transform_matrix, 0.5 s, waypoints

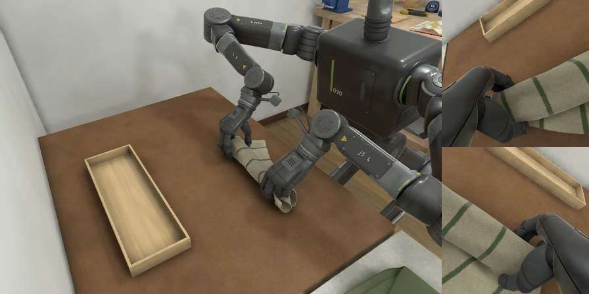R 428 -112 17, 0 14 -99, 100 0 0, 48, tips 15 8 125, 24 73 126, 7 69 126, -10 40 66, -21 39 60. L 438 97 23, 0 -14 -99, -100 0 0, 27, tips 14 -20 124, 24 -66 125, 6 -57 123, -10 -43 56, -22 -42 51. Base. Camera 843 542 619, -38 -70 -60, -87 50 -3
right matrix: -0.003 1.000 0.003 0.428 0.991 0.002 0.136 -0.112 0.136 0.003 -0.991 0.017; gripper: 0.048; thumb: 0.015 0.008 0.125; index: 0.024 0.073 0.126; middle: 0.007 0.069 0.126; ring: -0.010 0.040 0.066; little: -0.021 0.039 0.060
left matrix: 0.004 -1.000 0.000 0.438 -0.990 -0.004 -0.143 0.097 0.143 0.001 -0.990 0.023; gripper: 0.027; thumb: 0.014 -0.020 0.124; index: 0.024 -0.066 0.125; middle: 0.006 -0.057 0.123; ring: -0.010 -0.043 0.056; little: -0.022 -0.042 0.051
base: 0.000 0.000 0.000

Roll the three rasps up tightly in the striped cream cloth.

right matrix: -0.002 1.000 -0.003 0.427 0.991 0.003 0.137 -0.112 0.137 -0.002 -0.991 0.015; gripper: 0.024; thumb: 0.016 0.034 0.121; index: 0.022 0.059 0.122; middle: 0.006 0.055 0.121; ring: -0.010 0.040 0.061; little: -0.020 0.039 0.056
left matrix: 0.004 -1.000 -0.002 0.438 -0.990 -0.003 -0.141 0.097 0.141 0.002 -0.990 0.023; gripper: 0.013; thumb: 0.016 -0.038 0.120; index: 0.023 -0.057 0.123; middle: 0.006 -0.052 0.121; ring: -0.011 -0.044 0.055; little: -0.021 -0.041 0.051
